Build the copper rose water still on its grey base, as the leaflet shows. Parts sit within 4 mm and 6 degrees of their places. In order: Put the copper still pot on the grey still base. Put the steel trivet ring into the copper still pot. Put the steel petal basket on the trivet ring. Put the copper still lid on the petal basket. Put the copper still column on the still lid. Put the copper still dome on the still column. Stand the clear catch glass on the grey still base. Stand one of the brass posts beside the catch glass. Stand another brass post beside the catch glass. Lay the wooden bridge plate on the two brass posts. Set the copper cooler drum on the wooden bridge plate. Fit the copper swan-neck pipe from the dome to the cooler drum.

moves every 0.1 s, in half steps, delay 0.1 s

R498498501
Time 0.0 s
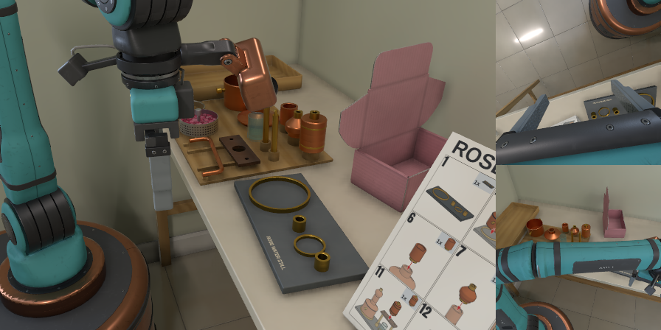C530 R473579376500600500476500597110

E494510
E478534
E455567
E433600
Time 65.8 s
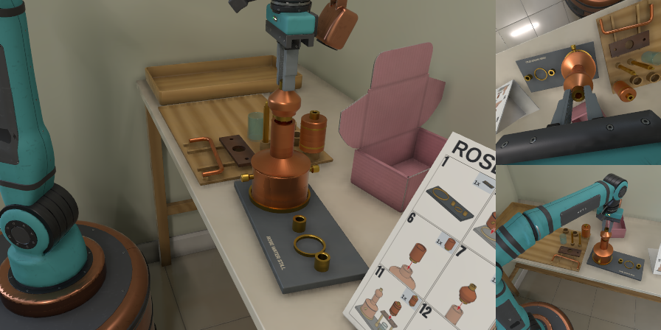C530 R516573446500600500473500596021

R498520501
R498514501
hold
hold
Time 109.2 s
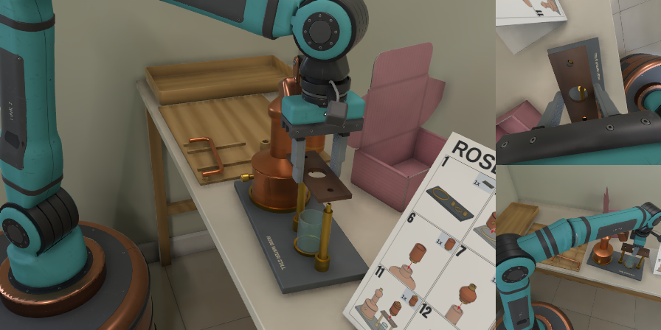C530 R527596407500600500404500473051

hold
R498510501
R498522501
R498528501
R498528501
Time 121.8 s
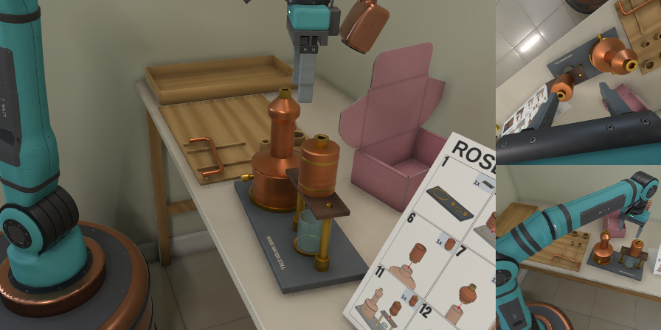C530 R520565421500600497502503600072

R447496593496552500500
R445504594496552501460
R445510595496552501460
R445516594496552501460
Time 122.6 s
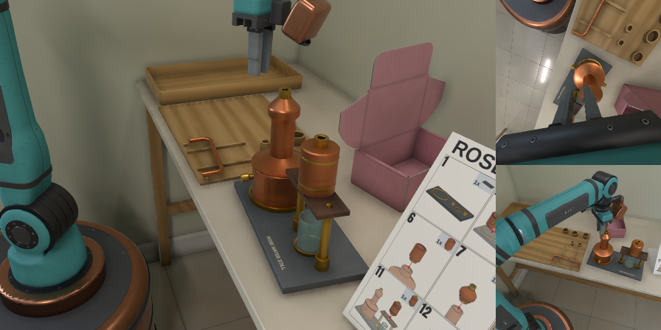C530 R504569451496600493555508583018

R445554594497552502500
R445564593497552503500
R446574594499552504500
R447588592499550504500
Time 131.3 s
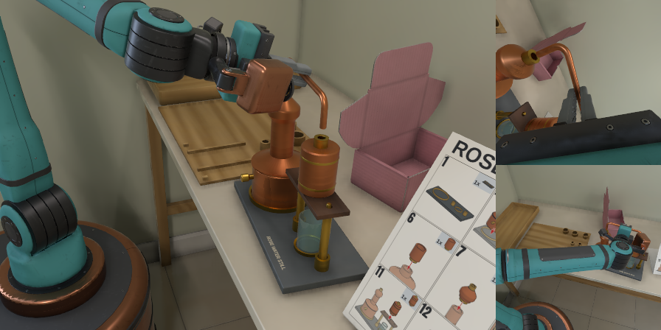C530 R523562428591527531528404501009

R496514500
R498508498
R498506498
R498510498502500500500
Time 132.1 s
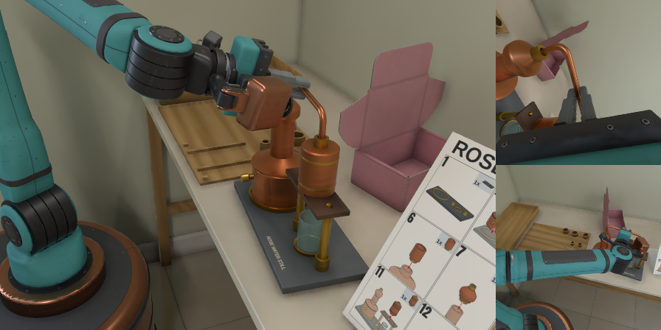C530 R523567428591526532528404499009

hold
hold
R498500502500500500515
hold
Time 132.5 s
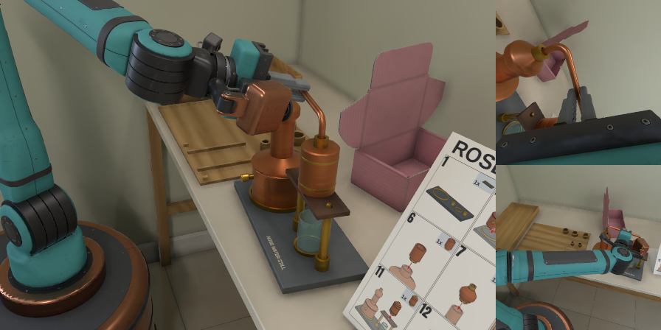C530 R523568427591526532528404496010

hold
hold
R494494499
R473484491
R450468484500500500526
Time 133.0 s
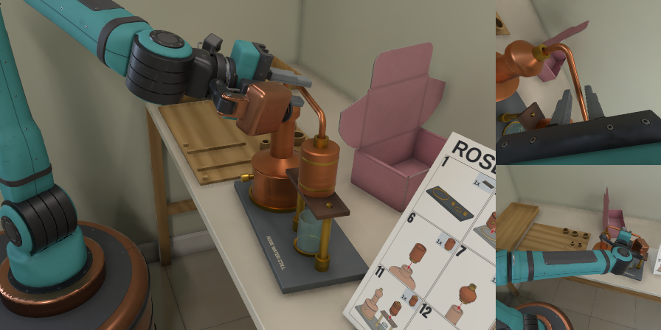C530 R523568427591526532528404496024

R433442478
R428420477
R437412480
R448422485
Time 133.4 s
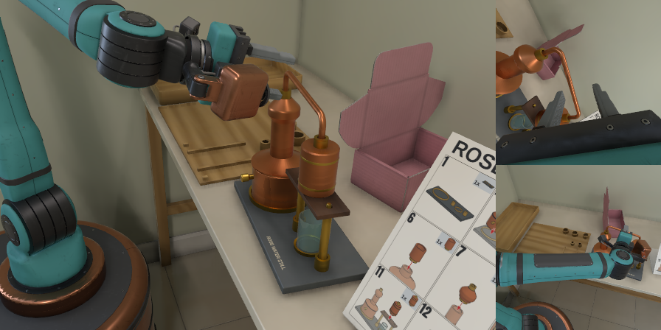C530 R515561424591526532528404496050

R466444490
R481470494
hold
hold
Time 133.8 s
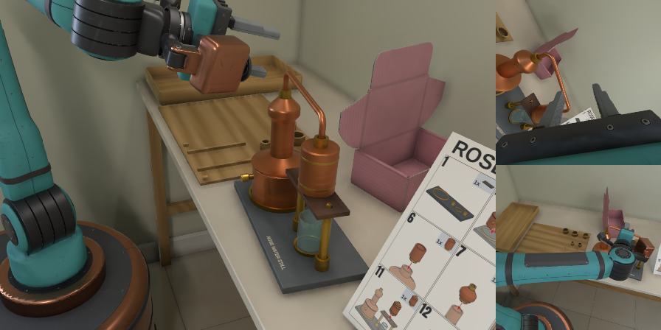C530 R508551422591526532529404496050

hold
hold
hold
hold
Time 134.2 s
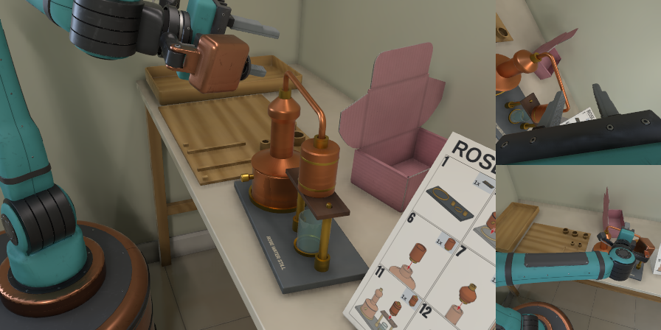C530 R508551422591526532529404496050

hold
hold
hold
hold
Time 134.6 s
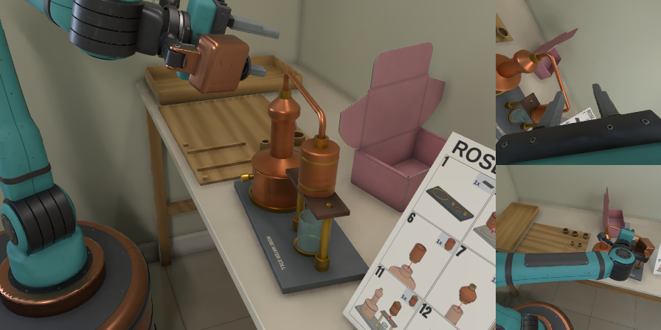C530 R508551422591526532528404496050

done
